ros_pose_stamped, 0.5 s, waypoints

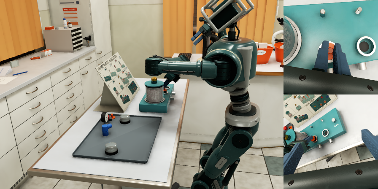R 286 -315 333, 67 32 -67, 4 -92 -39, 110. L 408 -40 102, 59 -9 -80, -17 -99 -1, 10. Base. Camera -91 1487 659, 37 -86 -35, -92 -38 -4
right_pose: {position: {x: 0.2865, y: -0.3151, z: 0.3327}, orientation: {x: -0.914, y: 0.053, z: -0.354, w: 0.194}}
right_gripper: {position: 0.1100}
left_pose: {position: {x: 0.4076, y: -0.0397, z: 0.1017}, orientation: {x: 0.946, y: -0.081, z: 0.313, w: 0.020}}
left_gripper: {position: 0.0104}
base: {forward: 0.0000, left: 0.0000, turn_left: 0.000}

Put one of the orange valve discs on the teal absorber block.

right_pose: {position: {x: 0.2866, y: -0.3151, z: 0.3327}, orientation: {x: -0.914, y: 0.053, z: -0.354, w: 0.194}}
left_pose: {position: {x: 0.4078, y: -0.0395, z: 0.0832}, orientation: {x: 0.946, y: -0.081, z: 0.314, w: 0.021}}
left_gripper: {position: 0.0000}
